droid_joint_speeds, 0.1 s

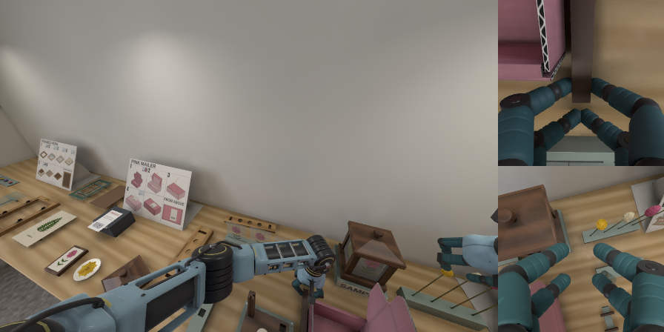R joints 62 73 -50 118 -114 89 -37, 506 -342 1140, 45 -11 -88, -24 -97 0, 23, tips 19 -19 131, 19 20 131, -19 20 131, -19 -20 131. L joints 55 -6 -77 51 -127 80 148, 481 -56 846, 0 0 -100, -2 100 0, 11, tips 19 14 130, 19 -14 130, -19 -5 128, -19 5 128. Torso joints 797. Base. Head 21 30. Camera 139 29 1522, 81 31 -51, 35 -94 0

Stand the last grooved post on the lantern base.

[0.00, 0.01, 0.00, 0.00, 0.00, -0.01, -0.01, 0.79, 0.000, 0.000, 0.000, 0.000, 0.000, 0.000, 0.000, 0.000, 0.000, 0.000, 0.000, 0.000, 0.19, 0.24, 0.09, 0.57, 0.14, 0.34, -0.10, 1.00, 0.000, 0.010, 0.000, 0.000, -0.010, 0.000, 0.000, -0.010, 0.001, 0.000, 0.010, 0.001, 0.000, 0.000, 0.000, 0.00, 0.00, 0.00]
